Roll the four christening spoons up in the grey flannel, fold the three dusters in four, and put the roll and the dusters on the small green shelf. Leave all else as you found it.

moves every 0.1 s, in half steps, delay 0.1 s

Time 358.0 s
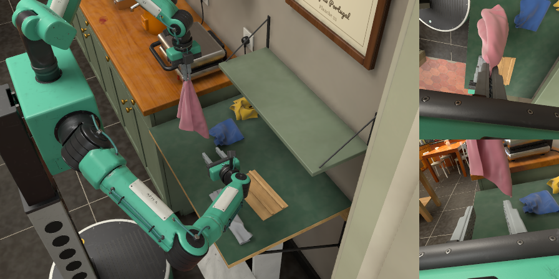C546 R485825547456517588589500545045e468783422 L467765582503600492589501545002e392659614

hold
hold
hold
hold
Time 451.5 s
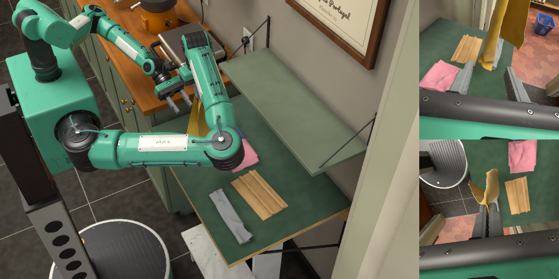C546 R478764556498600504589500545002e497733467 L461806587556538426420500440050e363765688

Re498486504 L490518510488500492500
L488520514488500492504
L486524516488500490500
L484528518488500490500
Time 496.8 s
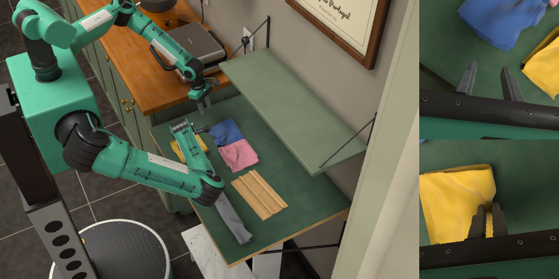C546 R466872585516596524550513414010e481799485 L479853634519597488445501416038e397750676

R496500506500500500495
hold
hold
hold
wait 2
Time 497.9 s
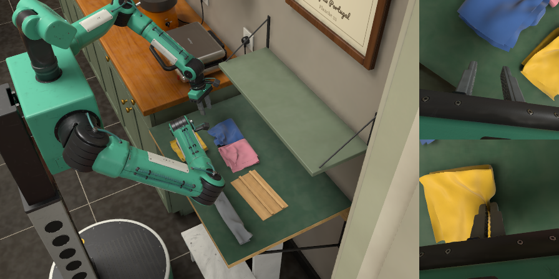C546 R466870587516596524550513414005e481799486 L479854634519597488445501416038e397750676

R496462504498500498500
R496460506
R496456506498500498490
R494454506496500498500
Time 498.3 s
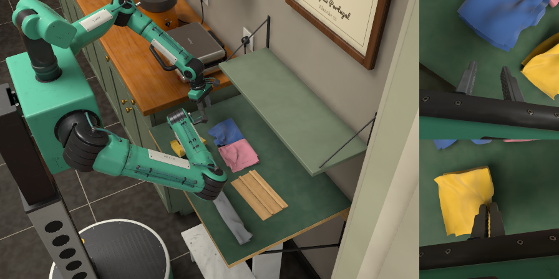C546 R465862588517596523550511414004e483795488 L479853634519597488445501416038e397750676

R494450506
R496448506498500498500e514476516
R498446502496500498500e516472516
R500444498496500498500e514472514
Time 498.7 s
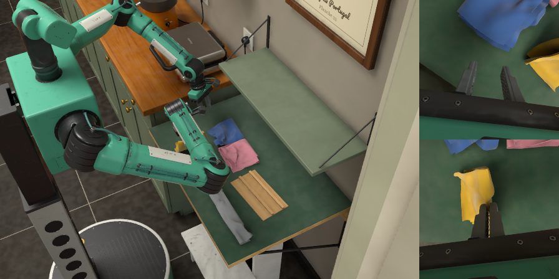C546 R464851590519596521551509414003e485791491 L479854634519597488445501416038e397750676

R500440496496500498500
R500438496496500498500
R502436494496500498500
R502440492496500498500
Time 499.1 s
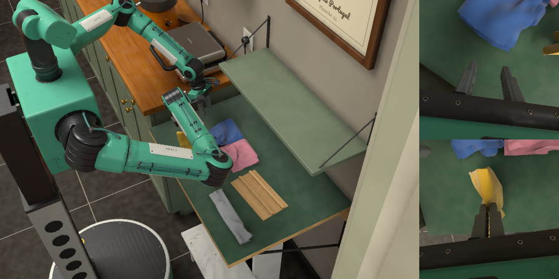C546 R464838589520596518551505414003e488785494 L479853634519597488445501416038e397750676

R502462494
R500486498498500500500
hold
hold
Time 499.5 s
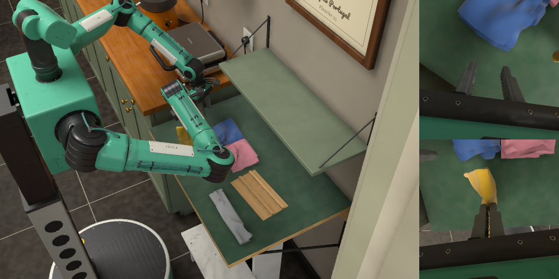C546 R465831589520597516551504414003e489781495 L479853634519597488445501416038e397750676

hold
hold
hold
hold
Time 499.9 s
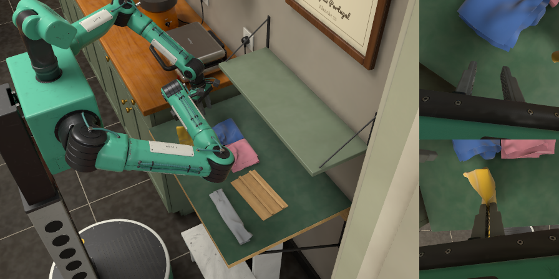C546 R465831589520597516551504414003e489781495 L479853634519597488445501416038e397750676

hold
hold
hold
hold
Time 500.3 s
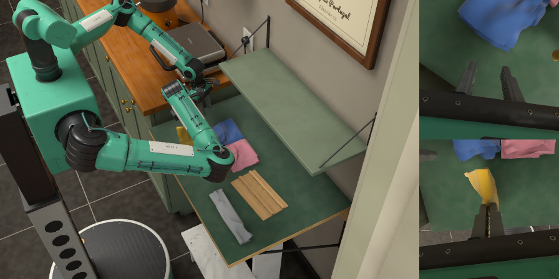C546 R465831589520597516551504414003e489781495 L479853634519597488445501416038e397750676

hold
hold
hold
hold
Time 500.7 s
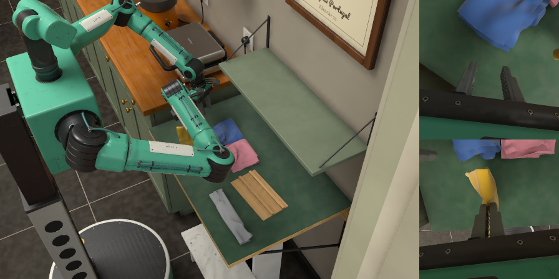C546 R465831589520597516551504414003e489781495 L479853634519597488445501416038e397750676

hold
hold
hold
hold
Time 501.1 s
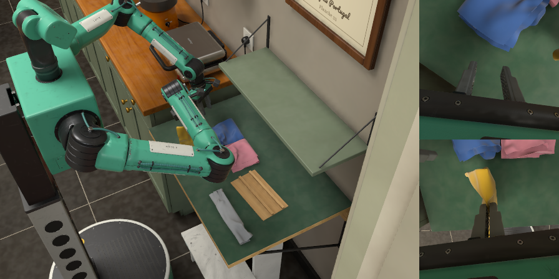C546 R465831589520597516551504414003e489781495 L479853634519597488445501416038e397750676

hold
hold
hold
hold
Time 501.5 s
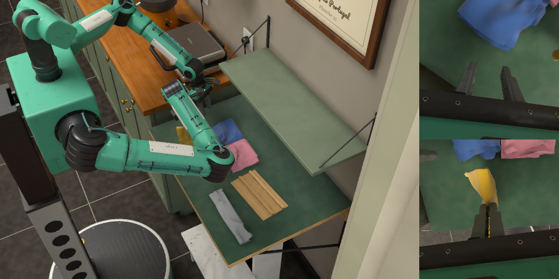C546 R465831589520597516551504414003e489781495 L479853634519597488445501416038e397750676

hold
hold
hold
hold
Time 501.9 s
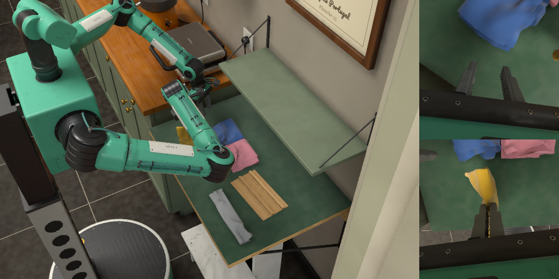C546 R465831589520597516551504414003e489781495 L479853634519597488445501416038e397750676

R504464492e510474498
R510430486498500498500
R514418484
R514420486498502500500
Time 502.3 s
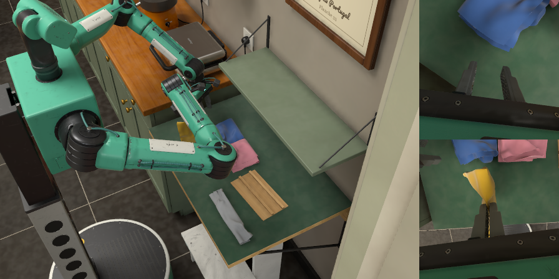C546 R467822587521596516551503414003e491776495 L479853634519597488445501416038e397750676

R518422488
R520422488498502498500
R522424488496502498500
R522424490
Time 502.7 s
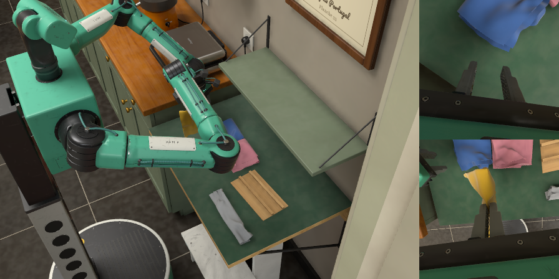C546 R471804585522597514550501413003e494768494 L479854634519597488445501416038e397750676

R524424491e512442494 L498498498500498500500
R526424489e514422486 L498498498500496500500
R530420491500502498500e510426490 L500498498500494500500
R534418491e506436490 L500498498500492500500
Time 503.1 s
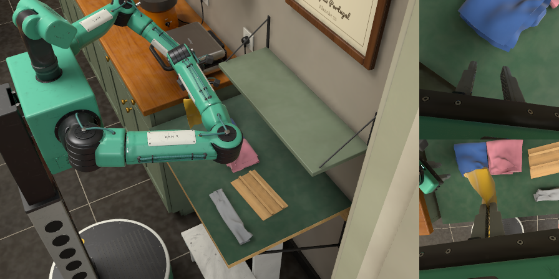C546 R477788583522597513549501413003e497755492 L479853634520597488447501415038e397750676

R538418493498502500500e506426488 L500498498500492500500
R542420495e502428486 L500498498500492500500
R544422497500502500500 L500498498500492500500
R546430497 L502498496500494500500
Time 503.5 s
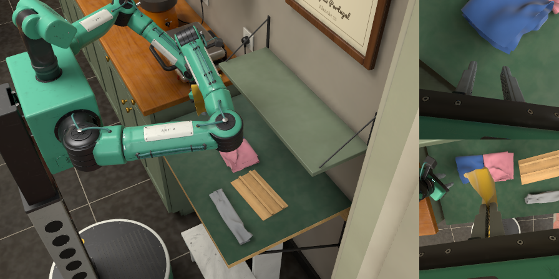C546 R486770582522597512548500412003e498739489 L479854634520597489452500412038e398750675

R546440499500502500500e498464494 L504498496500494500500
R548452501e494446496 L504498496500490500503
R550464503500502498500e494456500 L506498494500484500500
R552472505 L508498492500478500500
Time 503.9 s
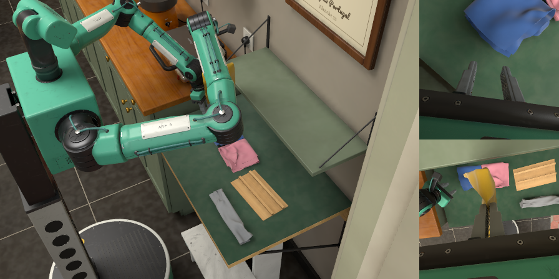C546 R497758582522597512547500412003e497729488 L480854634521597491458500409041e398750675

R558478509500502500500 L514498486502474500500
R564482513 L520502478500470498500e528500479
R568484515500502498500 L525502475500468498500
R570486516 L529502473500468498503
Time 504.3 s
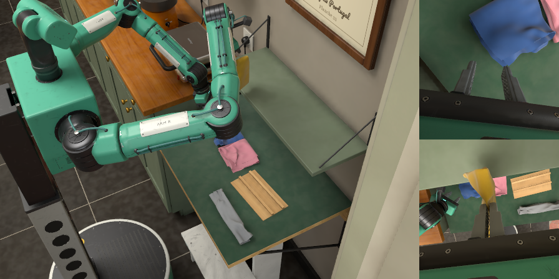C546 R510754585522597511546500411003e497726489 L484854630523597495478500402041e402750672

R568486517 L529502469500470500500
R566488517 L527504469500470500500
R560492519 L525502473500470498500
R556496517502502498500e493494534 L523502476500472498500
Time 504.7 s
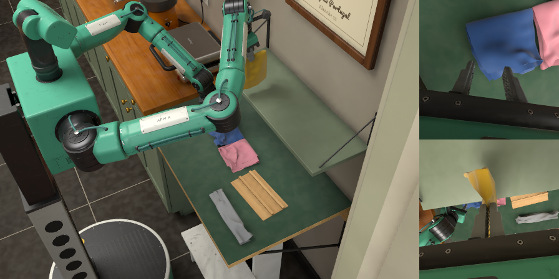C546 R526752589523597511545500411003e496725495 L491855624524597501502500400044e410752666

R550496517502502500500e491492532 L518502478502476498500
R546498515504500500500 L514502478502480498500
R544502515504500500500 L514502480500482500500
R544504513 L514504482500482500500e521508474
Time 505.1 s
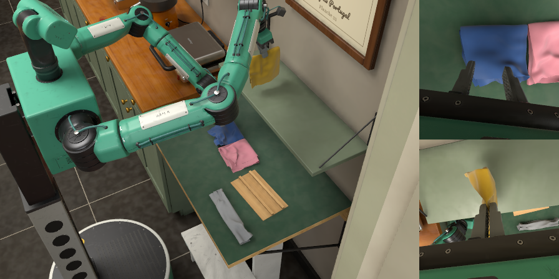C546 R538752593522597513545502411003e494724501 L495856619524597506520501402044e415753660

R540504515504500500500 L512504482500482498500e521508474
R538508513 L512504484500482498503e521510474
R536510513504500500500 L510504484500484498500
R534512513 L510504486502484498500
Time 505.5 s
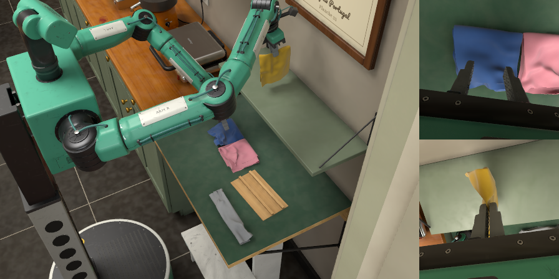C546 R547754596521597515545504411003e493725508 L499858616524597509533500406047e419755655

R532514513504500502500 L508504484502482500500
R526514511 L506504486500482500500
R514508506 L502502492
hold
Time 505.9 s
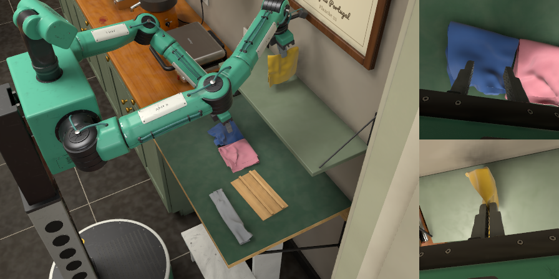C546 R554757599519597517545507411003e491726515 L501859613523597512545501411047e422757651

hold
hold
hold
hold
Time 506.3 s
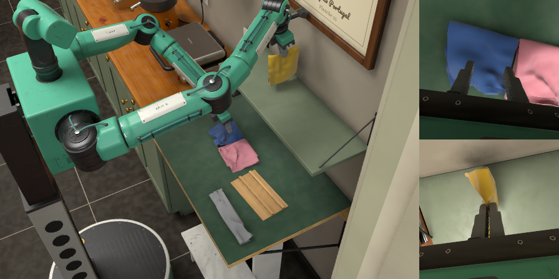C546 R554757599520596517545507411003e490726516 L501859613523597512545501411047e422757651

hold
R496498498
hold
hold
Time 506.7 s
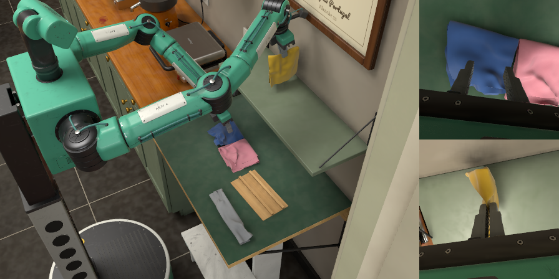C546 R555757599520596517545507411003e490726516 L501859613523597512545501411047e422757651

hold
hold
hold
hold
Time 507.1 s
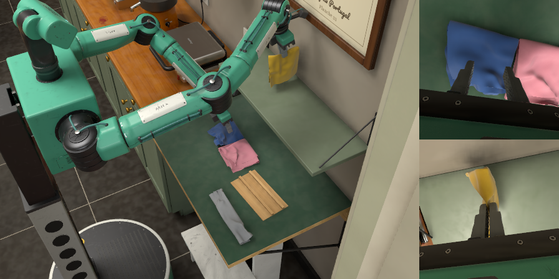C546 R555757599520596517545507411003e490726516 L501859613523597512545501411047e422757651

hold
hold
hold
R498510492506500502500
R500522484512500504500
